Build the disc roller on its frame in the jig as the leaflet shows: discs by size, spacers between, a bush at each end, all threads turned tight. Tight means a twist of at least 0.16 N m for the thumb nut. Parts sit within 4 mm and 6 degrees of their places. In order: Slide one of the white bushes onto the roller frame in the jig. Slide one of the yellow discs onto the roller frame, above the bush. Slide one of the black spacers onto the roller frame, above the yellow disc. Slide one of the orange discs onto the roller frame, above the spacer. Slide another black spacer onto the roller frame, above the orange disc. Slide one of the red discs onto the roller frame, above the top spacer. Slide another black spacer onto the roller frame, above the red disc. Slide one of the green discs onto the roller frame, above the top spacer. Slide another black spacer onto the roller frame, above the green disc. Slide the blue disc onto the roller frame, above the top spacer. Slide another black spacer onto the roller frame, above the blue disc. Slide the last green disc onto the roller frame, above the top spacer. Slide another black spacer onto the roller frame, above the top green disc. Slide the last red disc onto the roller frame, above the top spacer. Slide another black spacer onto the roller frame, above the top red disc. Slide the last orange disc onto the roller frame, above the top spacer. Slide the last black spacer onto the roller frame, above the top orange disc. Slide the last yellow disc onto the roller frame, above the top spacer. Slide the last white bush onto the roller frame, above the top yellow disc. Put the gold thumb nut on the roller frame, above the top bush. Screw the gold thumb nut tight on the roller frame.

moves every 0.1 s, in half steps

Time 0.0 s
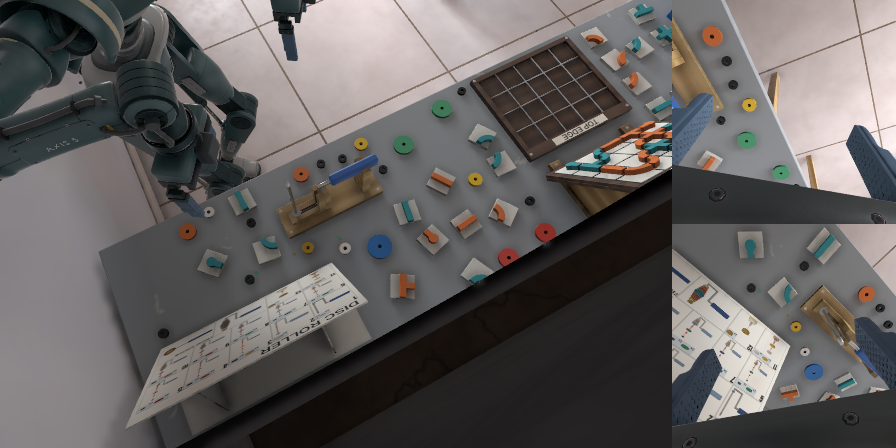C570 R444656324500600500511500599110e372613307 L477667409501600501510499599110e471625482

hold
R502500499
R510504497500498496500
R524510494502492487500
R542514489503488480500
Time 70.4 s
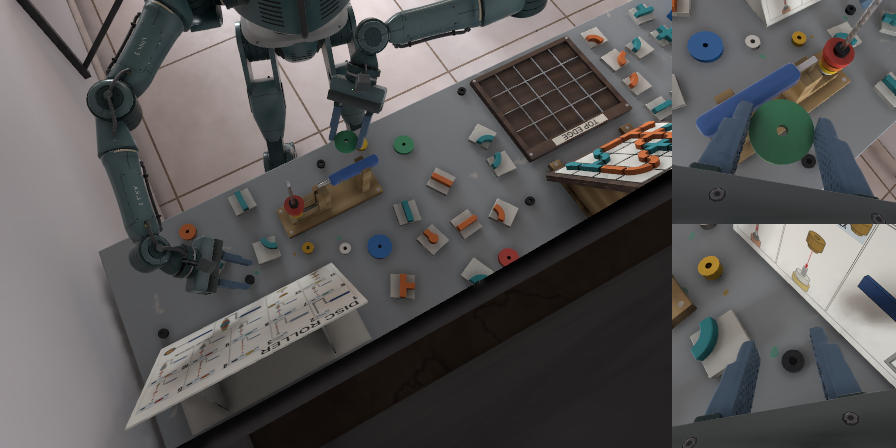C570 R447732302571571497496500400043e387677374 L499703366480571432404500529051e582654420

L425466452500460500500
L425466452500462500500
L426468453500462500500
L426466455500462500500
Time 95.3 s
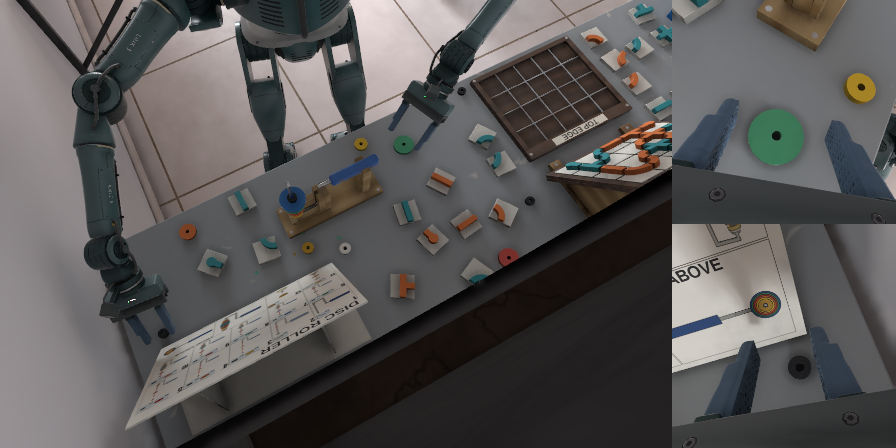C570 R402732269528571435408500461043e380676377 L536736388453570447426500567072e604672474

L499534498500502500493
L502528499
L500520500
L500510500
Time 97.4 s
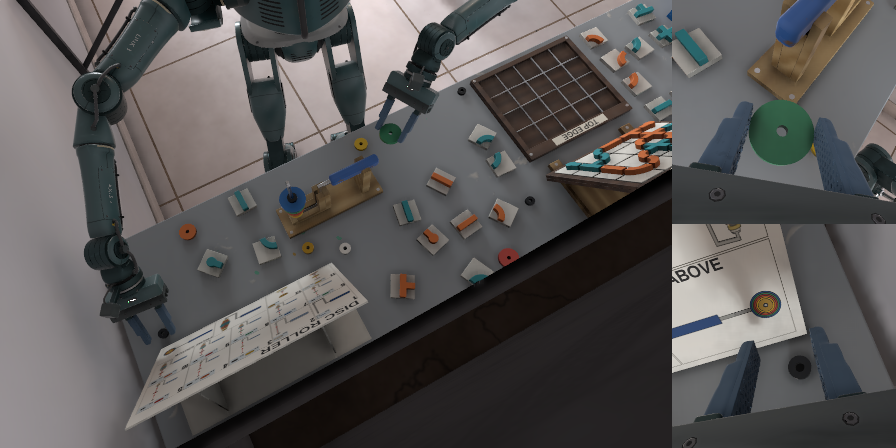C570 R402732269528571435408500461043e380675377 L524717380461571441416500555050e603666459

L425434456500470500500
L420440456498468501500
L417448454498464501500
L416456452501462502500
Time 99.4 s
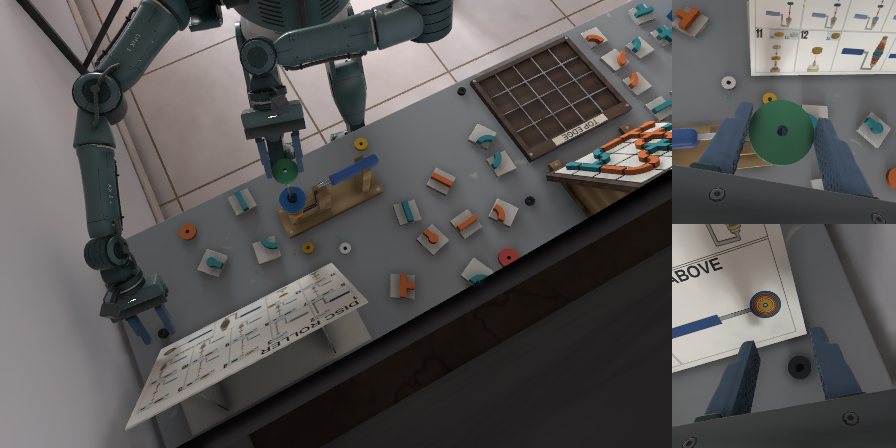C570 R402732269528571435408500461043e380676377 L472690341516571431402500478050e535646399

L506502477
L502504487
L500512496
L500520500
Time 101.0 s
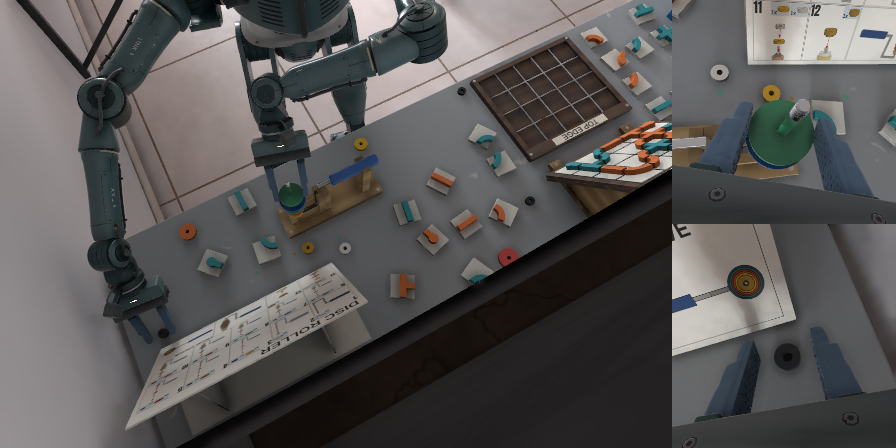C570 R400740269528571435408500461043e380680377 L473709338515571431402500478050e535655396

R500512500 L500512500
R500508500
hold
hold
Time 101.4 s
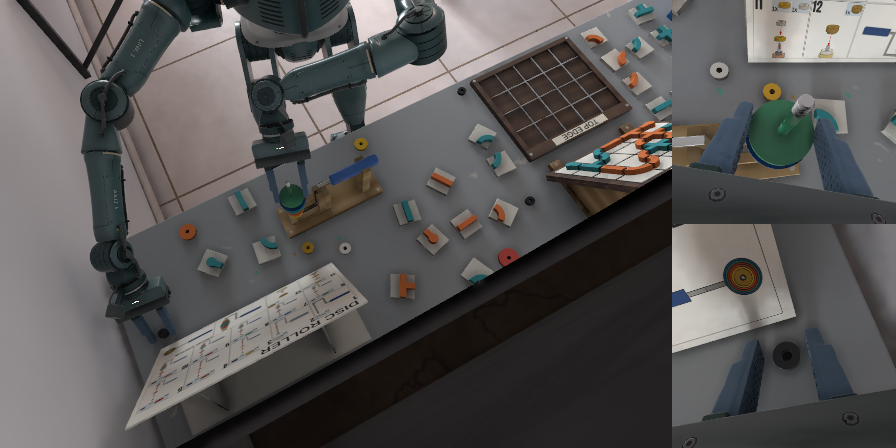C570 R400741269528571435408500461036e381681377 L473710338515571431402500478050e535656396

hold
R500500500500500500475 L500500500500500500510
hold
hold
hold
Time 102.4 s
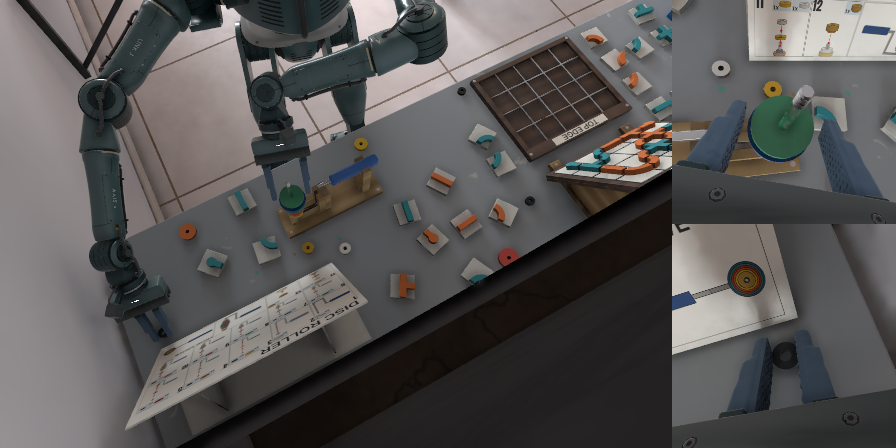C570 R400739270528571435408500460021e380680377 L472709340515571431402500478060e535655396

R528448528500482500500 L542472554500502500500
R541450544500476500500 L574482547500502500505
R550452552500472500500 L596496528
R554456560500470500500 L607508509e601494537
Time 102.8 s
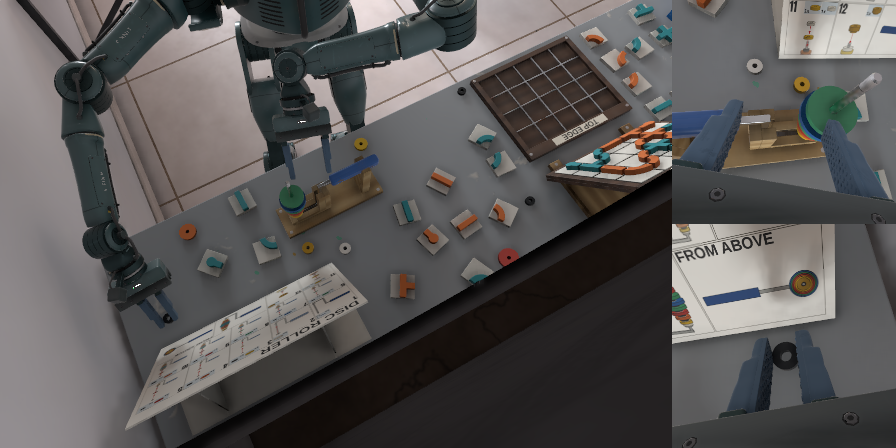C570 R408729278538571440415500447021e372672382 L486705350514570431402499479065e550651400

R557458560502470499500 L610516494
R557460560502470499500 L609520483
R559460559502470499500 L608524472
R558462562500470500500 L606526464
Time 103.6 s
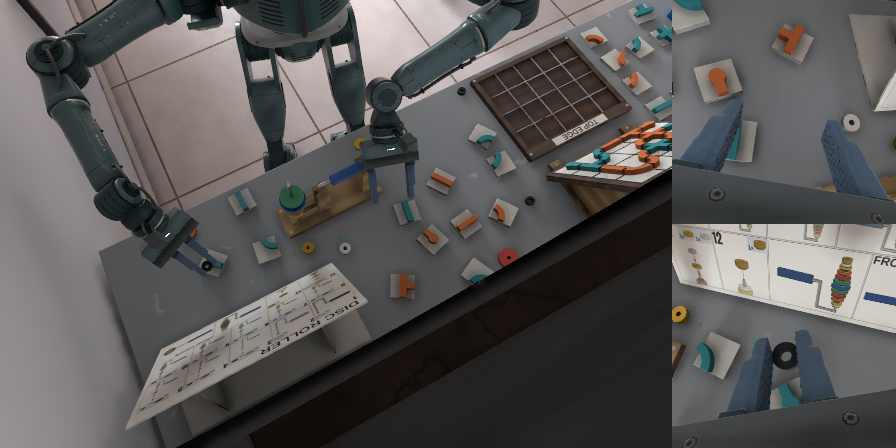C570 R432712303559571461445500416021e363665389 L529714338515571431402500479065e581658417

R557458560500470500500 L600528454e532520531
R555460561502470499500e503482501 L599528456e527520524
R557462560502470499500 L597530457e519518519
R558462562502470499500 L600532458497498499500
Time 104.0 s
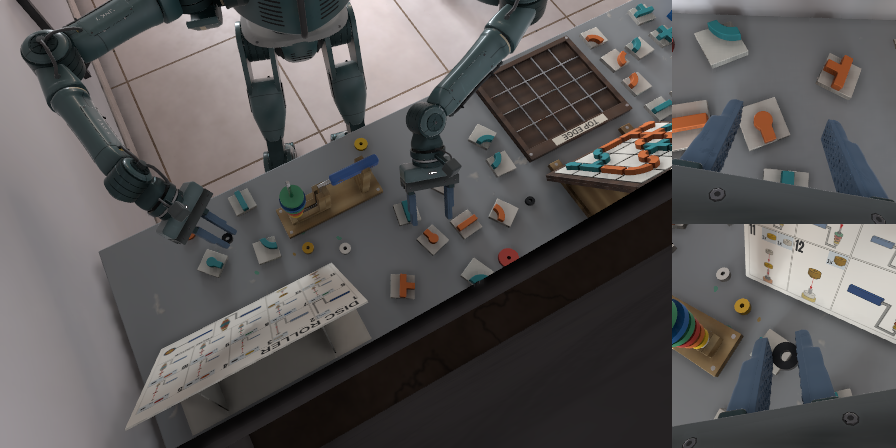C570 R444704316566571475465500406021e363662390 L550720328515571431402500479065e587662423

R555464561500470500500 L597532462
R558462562500470500500 L601532464
R558462562500470500500 L604532465
R556464559502472499500 L600532467e500518496
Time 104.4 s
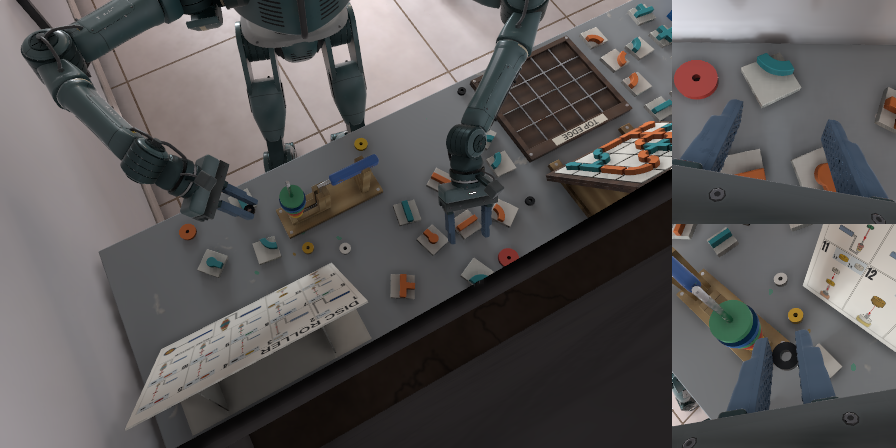C570 R456696329570571489485500401021e365660388 L571727320515571431402500479065e589667425

R552468556502472499500 L599532468e495516491
R545472546500476500500 L586526470
R536478538500482500500 L568522475
R525484525500488500500 L544514481500498500500
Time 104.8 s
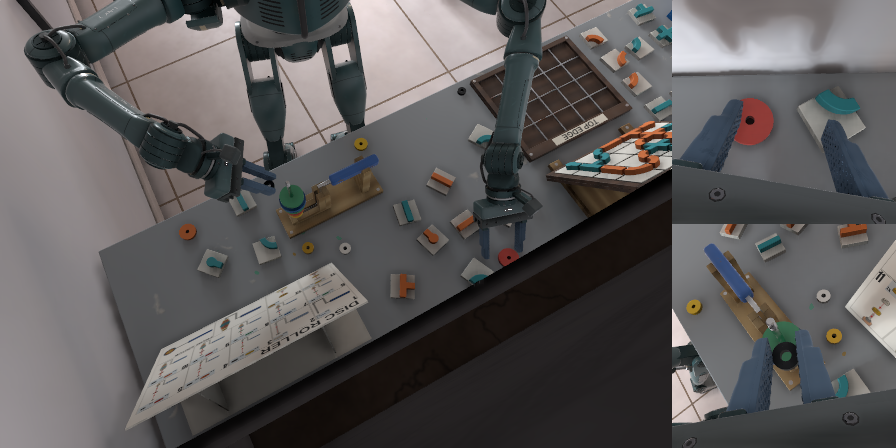C570 R466690339570571502502500400021e369658385 L590733314515571431402500479065e587670423

L520506491
R501498502
hold
hold
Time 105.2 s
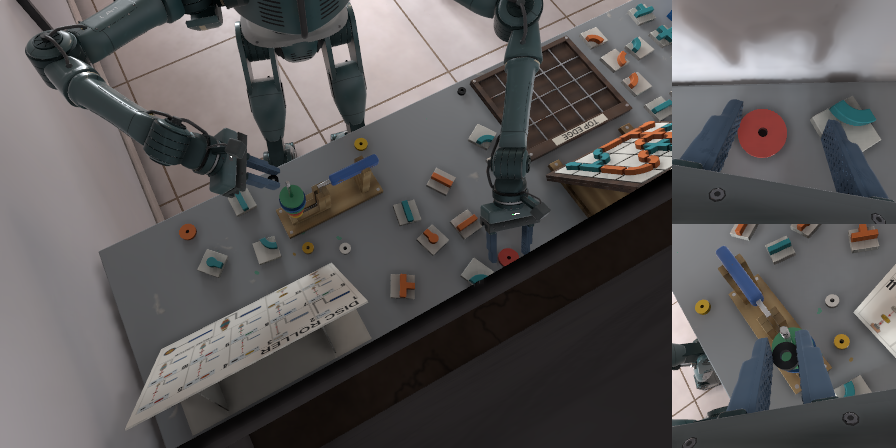C570 R467689341570571503505500400021e370657385 L592734313516571431402500478065e587671422

R513500500
R528500501
R530502502e519488490
R526504502
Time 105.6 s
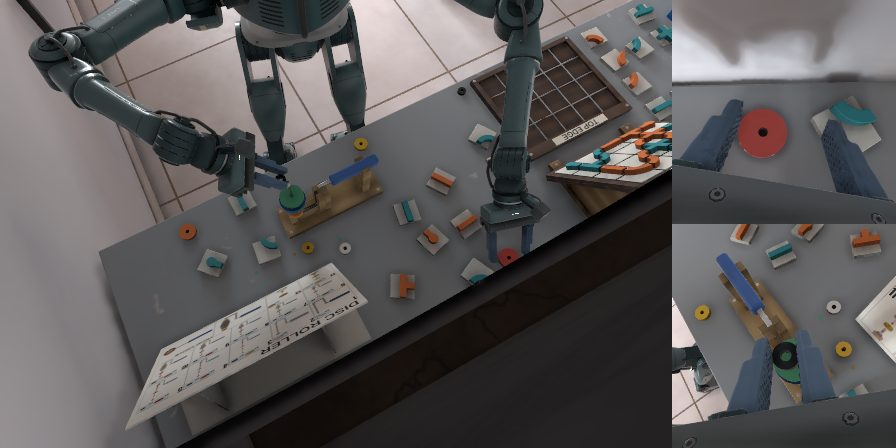C570 R471690341570571504505500400021e372656383 L592734313516571431403500478065e587671422

R516504501499500498500
R507506501
R502514499
R500520500
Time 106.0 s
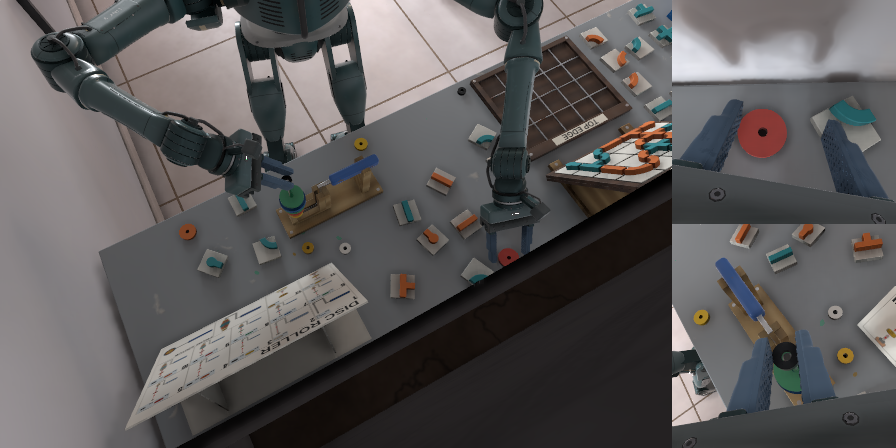C570 R473691341571571503505500400021e374656382 L592734313516571431403500478065e587671422

R500516500
hold
hold
hold
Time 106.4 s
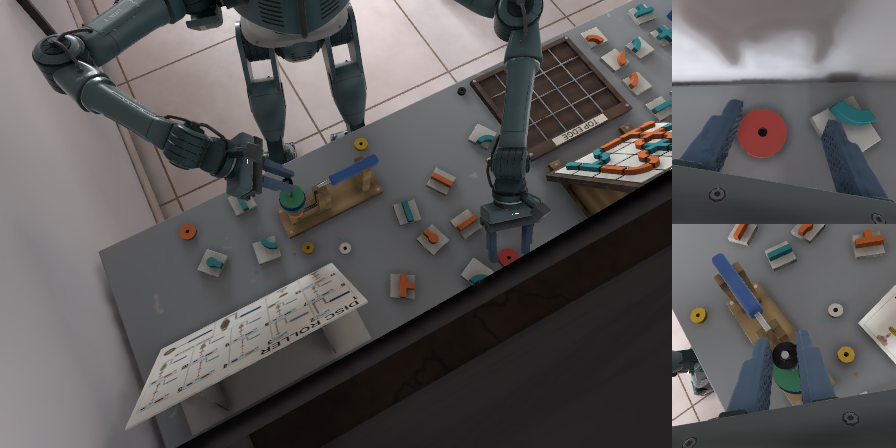C570 R473693341571571503505500400021e373657382 L592734313516571431403500478065e587671422

R500520500 L507506501
R500540500 L514512501
R498556501 L516520501
R499560503 L513524500
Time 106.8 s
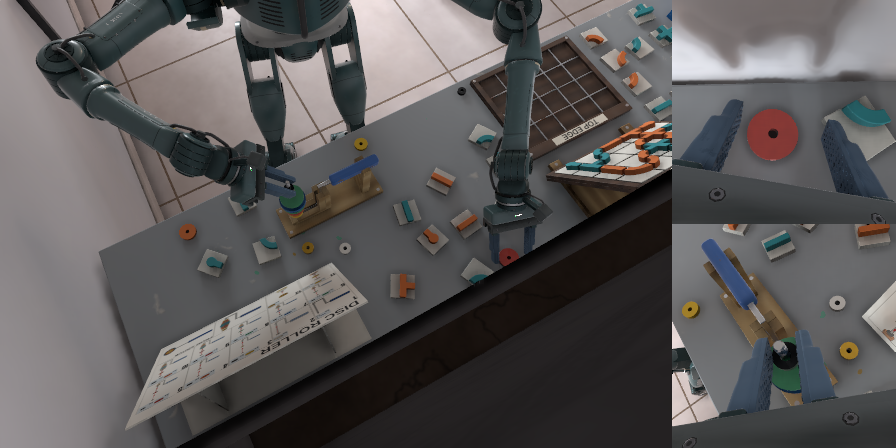C570 R473702341571571503505500400021e373660382 L595737313516571431403500478065e587673422

R501550502 L509526500
R500536500 L504524500500500500493
R500518500 L503518501
L501512502
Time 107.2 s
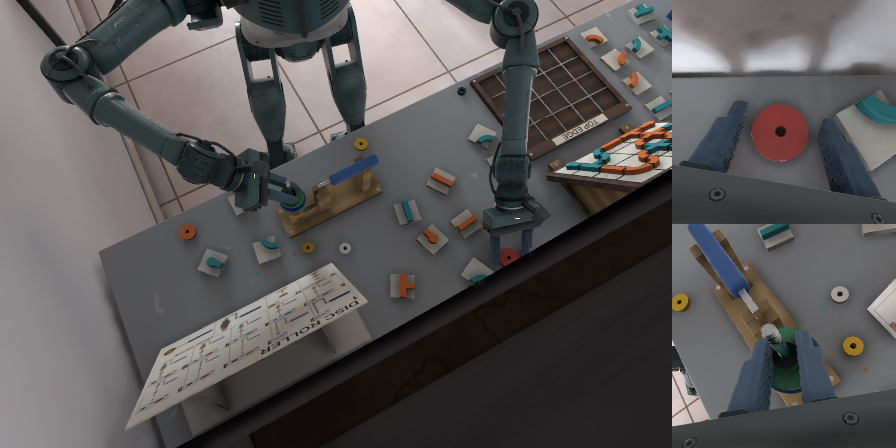C570 R473708341571571503505500400021e373663382 L596741313516571431402500478058e586676421

L500508500
hold
hold
R500500500501500502511 L500498500500500500475
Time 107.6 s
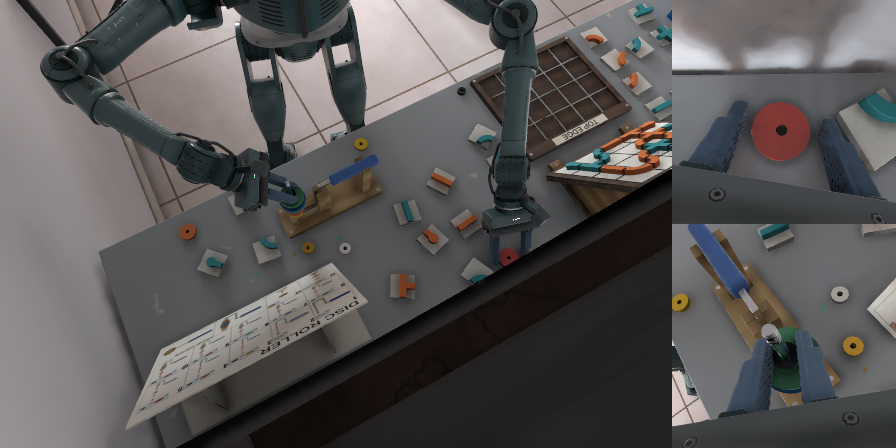C570 R473708341571571503505500400021e373663382 L596742313516571431402500478058e586676421

hold
R500500500500500500500
hold
R497498499 L500496500
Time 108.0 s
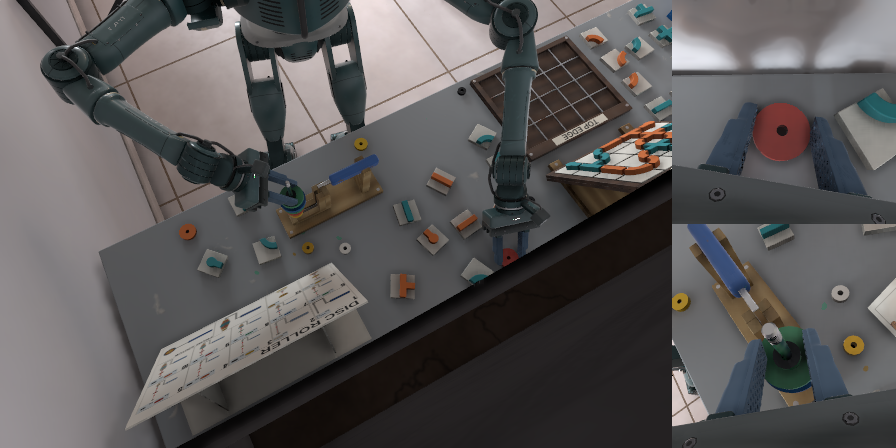C570 R473708341570571503505500400032e373663382 L595742313516571431402500478044e586676421

R483490498 L493476504
R464482496500500500529 L481454508
R440490493 L453442518
R423506491e456506532 L426442528
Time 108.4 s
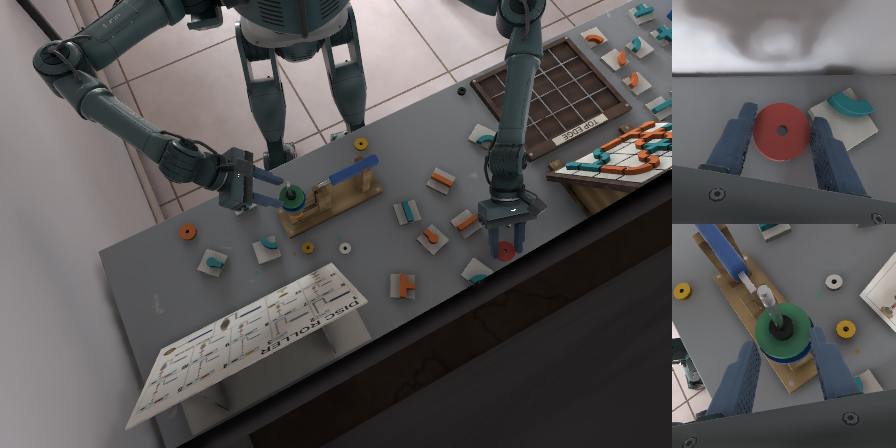C570 R464706340570571503505500400046e368664385 L589732316516571431403500478044e588671424

R410524489 L409446533
R407534486 L401452535e505466509
R406544484 L396458535e500470504
R407546483 L396462535e494472497
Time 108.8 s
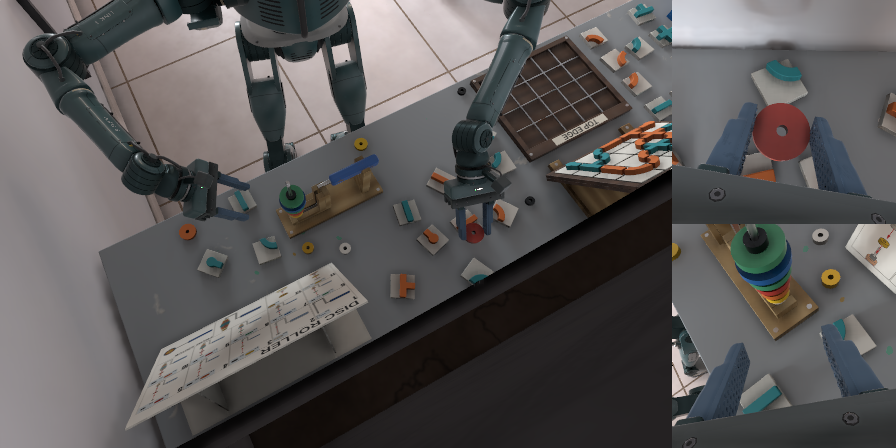C570 R445714337571571503505500400061e359667392 L569723323516570431403500478044e590664427

R409546483 L396462535e487474489
R409544483 L396464535
R409544483 L393462534
R410544484 L395464533502502499500
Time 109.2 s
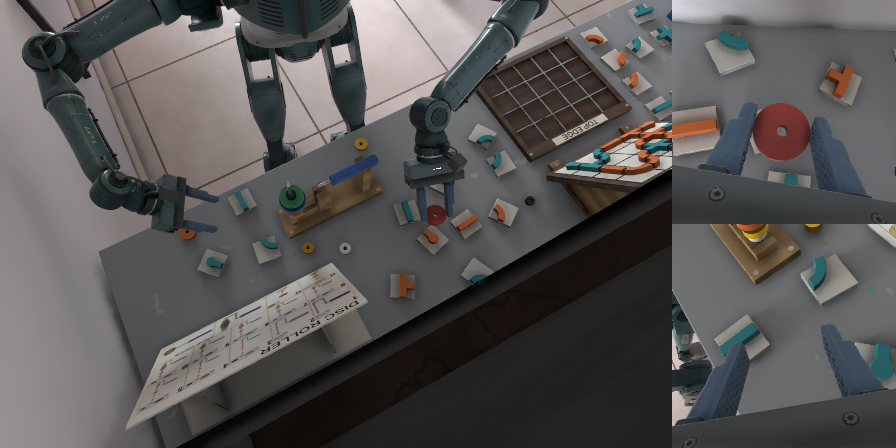C570 R426723333571571503505500400061e354672398 L547715331516570431403500478044e587659424

R413546485 L395464533e467472468
R417544485 L396466535e461470464
R432536486 L396462535e459470465
R450526490 L399464536e451472463
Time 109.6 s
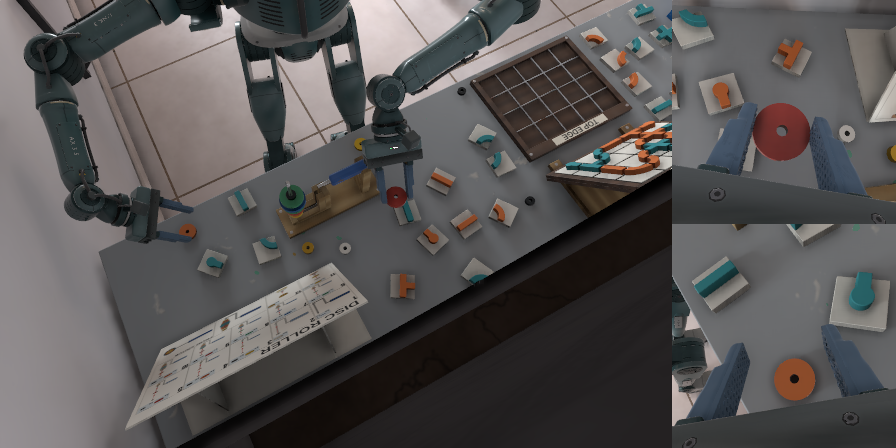C570 R410731331571571503505499400061e353674400 L525707338516570431402500478044e579653417

R473514496 L399464536e444470462
L398464534e439470462
R500500500502500499500 L397464532e433470463
L397464532e427472464
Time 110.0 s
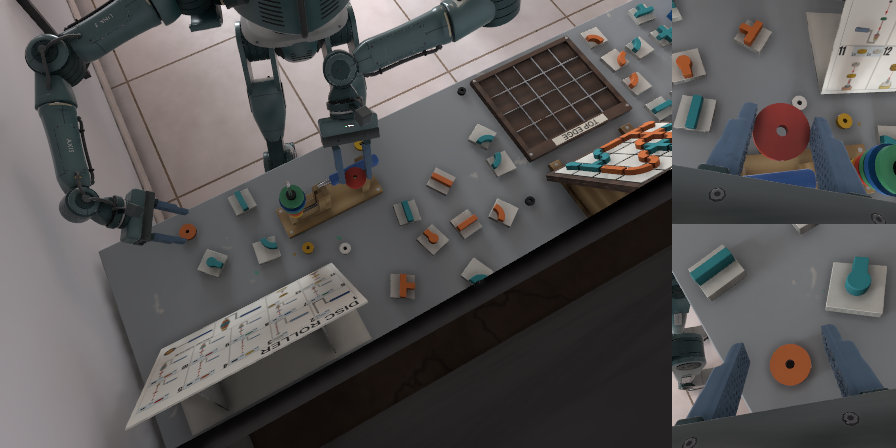C570 R408732330571570503505500400061e353675400 L504699345516570431402500478044e566647409

L397466528e421474467
L394466522e412474470
L392470514e406478473
L398474504
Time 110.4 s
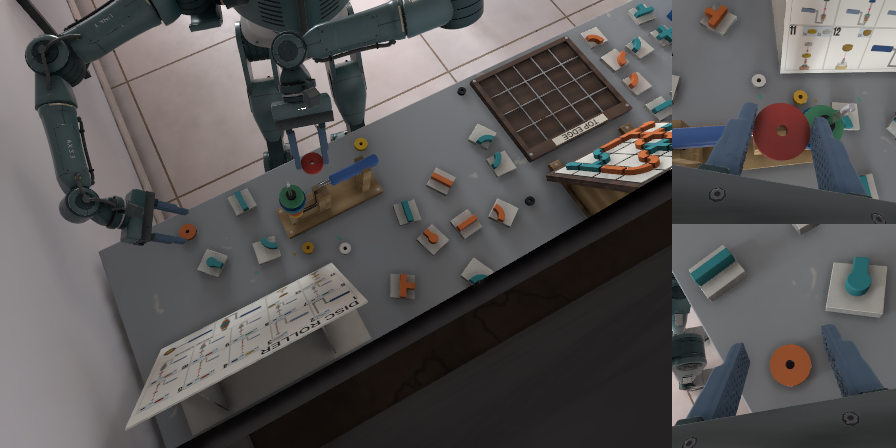C570 R408732330571570503505500400061e353675399 L482693349516571431402500478044e548642403

L416478495
L435486489
L466492491
hold
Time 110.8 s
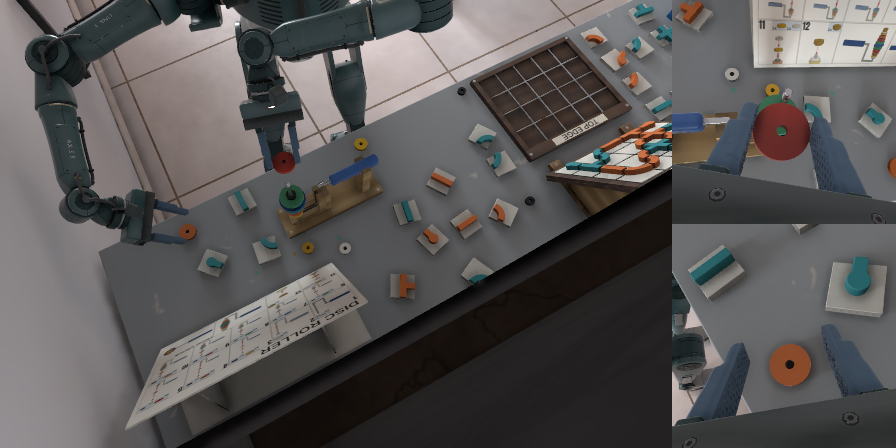C570 R408732330571570503505500400061e353675399 L471690348516571431402500478044e535641400

R500500500
L500500500
L500500496
L505500479
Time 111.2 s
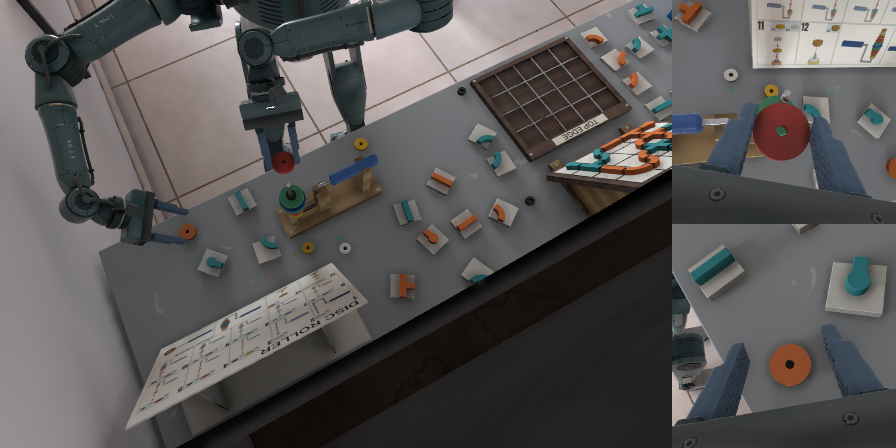C570 R408732330571570503505500400061e353675399 L471690347515570431402500478044e535641400

L509498461
L511500456
L507502462
L506504477
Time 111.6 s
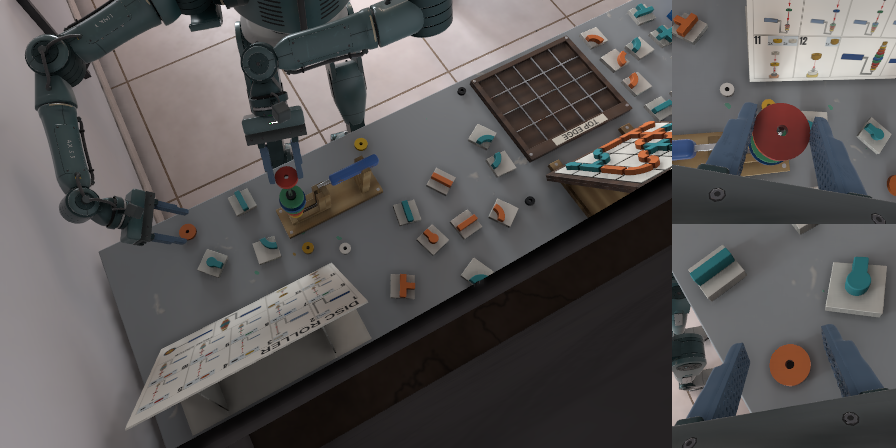C570 R408732330571570503505500400061e353675399 L472690339516571431402500478044e535643400

L501506488
L500512496
L500518500
L501516502
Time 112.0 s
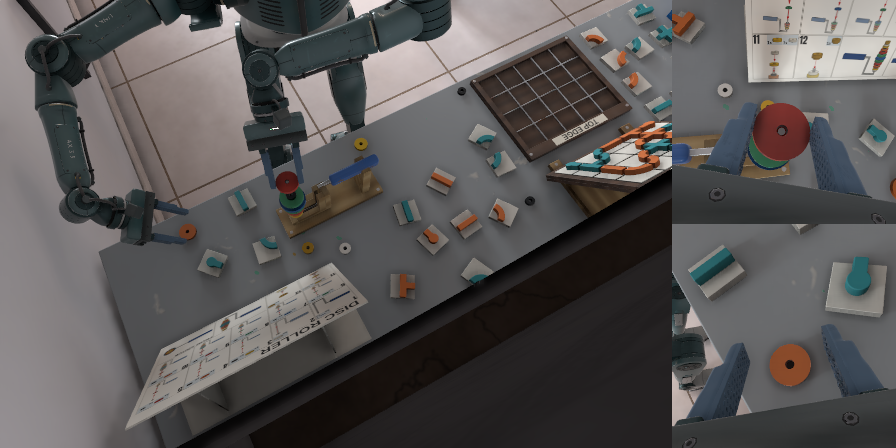C570 R408732330571570503505500400061e353675399 L473693338516570431402500478044e535645399

hold
L500500500
hold
L500502500
L500516500
L500534500
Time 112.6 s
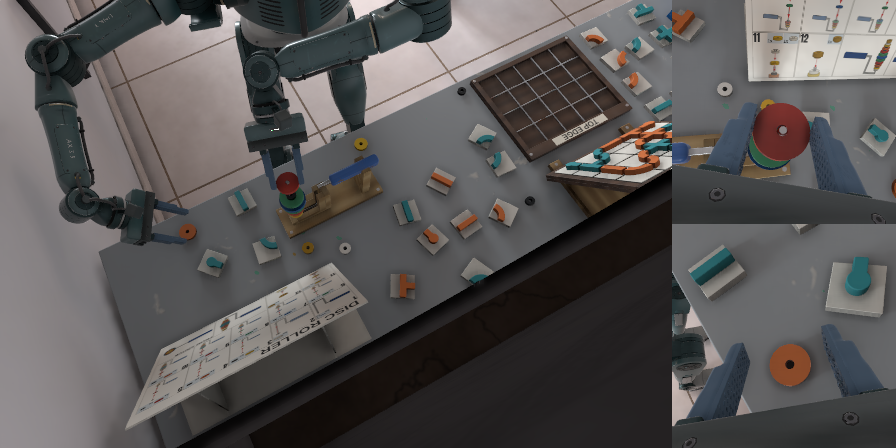C570 R408732330571570503505500400061e353675399 L473694338516570431402500478044e535646399

L500548500
L500552500
L498544501
L498530501
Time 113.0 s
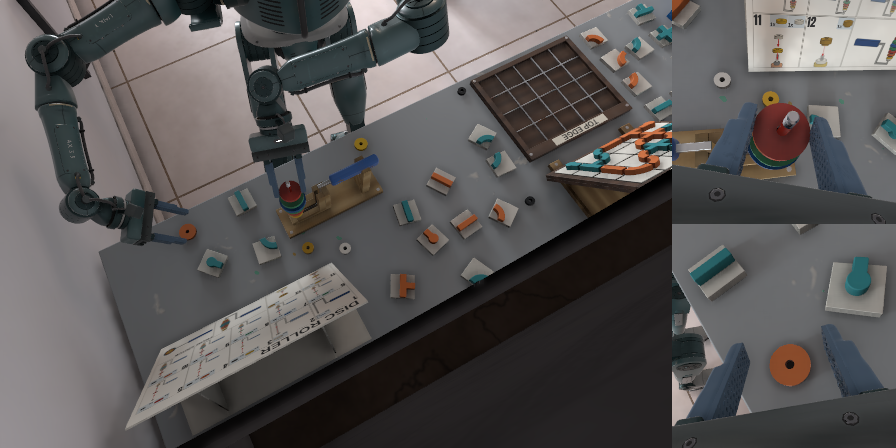C570 R408732330571570503505500400061e353675399 L473704338516570431402500478044e534650397

L498516501501500502500
L501506502501500502511
L502500499500500500500
L500498500
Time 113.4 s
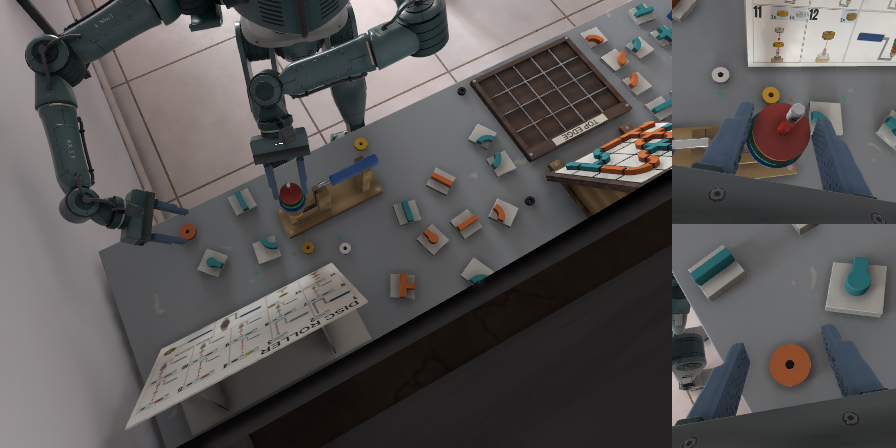C570 R408732330571570503505500400061e353675399 L473706338515571431402500478054e534652397

hold
L499498503
L500490518500504500500
L501480536500508500500e519476510
